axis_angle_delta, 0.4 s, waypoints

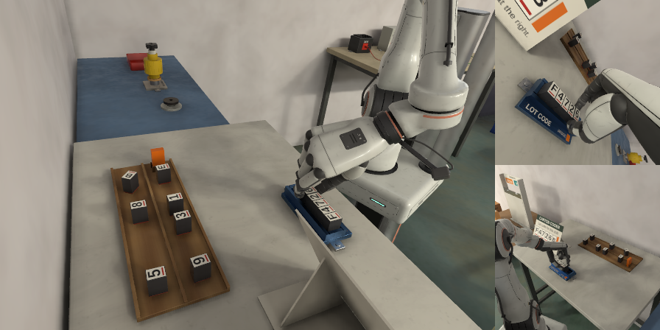R 455 43 895, -10 -43 -90, 92 -38 7, 11, tips 21 44 176, 22 89 177, 9 63 89, -15 61 79, -31 59 72. Base. Camera 966 332 1316, -61 -58 -54, -72 69 7

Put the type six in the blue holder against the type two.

position: 0.0 0.0 -0.1; gripper: 1.6; thumb: 0.0 -0.4 0.0; index: 0.0 0.4 0.0; middle: 0.0 0.0 0.0; ring: 0.0 0.0 0.0; little: 0.1 -0.1 0.1
base: 0.0 0.0 0.0
